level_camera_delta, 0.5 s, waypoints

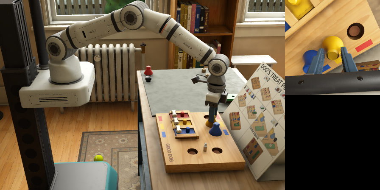R 285 674 1145, 0 100 0, 44 0 90, 33. Base. Camera 751, 0 45 89, 100 0 0

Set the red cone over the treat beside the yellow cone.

R493466519500496500511 B500500500
